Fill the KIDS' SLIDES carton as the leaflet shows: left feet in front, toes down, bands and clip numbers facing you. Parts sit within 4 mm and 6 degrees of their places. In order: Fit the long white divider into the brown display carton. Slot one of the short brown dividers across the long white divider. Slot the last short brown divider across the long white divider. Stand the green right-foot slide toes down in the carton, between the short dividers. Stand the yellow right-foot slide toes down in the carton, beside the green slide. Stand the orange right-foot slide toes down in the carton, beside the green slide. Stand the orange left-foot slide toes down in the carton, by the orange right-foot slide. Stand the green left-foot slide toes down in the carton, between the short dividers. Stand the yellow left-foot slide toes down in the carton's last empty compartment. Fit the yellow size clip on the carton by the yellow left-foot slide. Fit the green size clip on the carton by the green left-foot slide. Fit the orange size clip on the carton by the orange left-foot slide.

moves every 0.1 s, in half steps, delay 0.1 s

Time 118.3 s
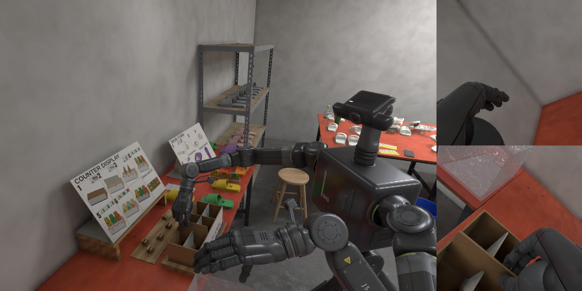C524 R468679458502600498478499402000t516541624i521555624m504554622r490540566l479539560e535631523 L501609344443582495582557507096t515512623i521394624m504394625r487393622l472396602e592632304

R502510501
R502510501
R502510501
R502510501
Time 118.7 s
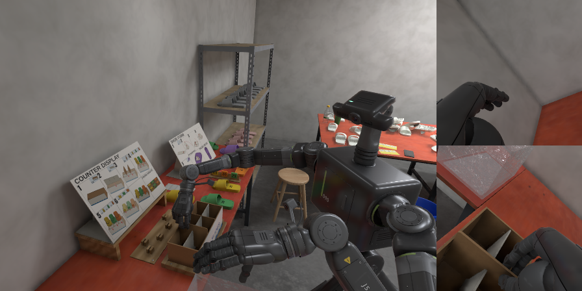C524 R468682458502600498478499402000t516541624i521555624m504554622r490540566l479539560e536632523 L501609344443582495582557507096t515512623i521394624m504394625r487393622l472396602e592632304

R502508501
R502508501
R502510501
R502510501
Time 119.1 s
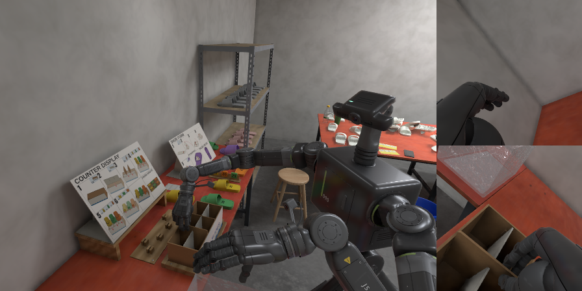C524 R468684458502600498478499402000t516541624i521555624m504554622r490540566l479539560e536633523 L501609344443582495582557507096t515512623i521394624m504394625r487393622l472396602e592632304

R502510501
R502510501
R502510501
R502510501
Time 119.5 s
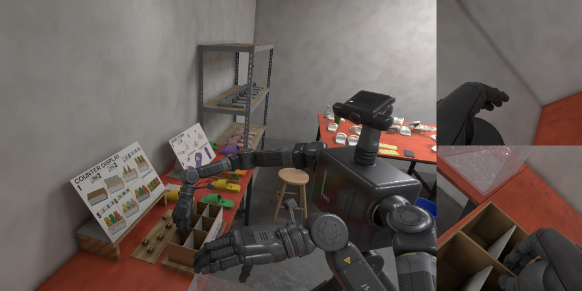C524 R468687458502600498478499402000t516541624i521555624m504554622r490540566l479539560e536634522 L501609344443582495582557507096t515512623i521394624m504394625r487393622l472396602e592632304

R502508501
R502504501
hold
hold
Rt500503499i500496498m500497498
